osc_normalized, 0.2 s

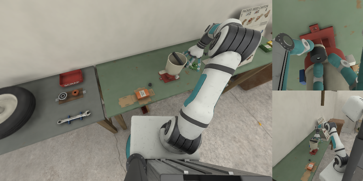R 595 -193 965, -17 30 -94, -62 71 34, 33, tips 0 -24 145, 99 -32 140, 17 20 147, -14 21 146, -98 -31 141. Base. Camera 9 187 1581, 48 1 -88, 2 -100 0

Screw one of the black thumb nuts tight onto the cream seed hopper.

[0.000, 0.000, 0.000, 0.001, 0.007, 0.004, 0.53, 0.000, -0.009, 0.001, 0.036, -0.008, -0.035, 0.001, 0.006, 0.000, -0.005, 0.007, 0.001, -0.012, -0.007, -0.010, 0.000, 0.000, 0.000]
